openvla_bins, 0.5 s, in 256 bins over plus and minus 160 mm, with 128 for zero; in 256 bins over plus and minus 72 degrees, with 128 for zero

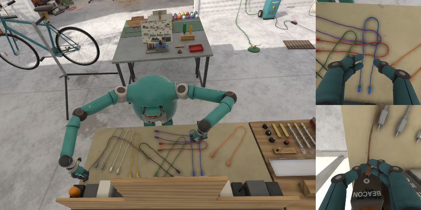R -498 493 1142, 16 72 68, 99 -15 -8, 5, tips 0 -12 145, 12 9 146, -12 11 147. L 273 235 1164, 5 49 87, 100 -3 -3, 22, tips 0 20 145, 12 -19 146, -12 -19 146. Base. Camera 2038, -10 -67 -74

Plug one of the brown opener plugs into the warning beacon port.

126 141 120 128 127 128 0 128 128 128 128 128 128 128 128 128 128 128 128 128 128 128 44 128 128 128 128 128 128 128 128 128 128 128 128
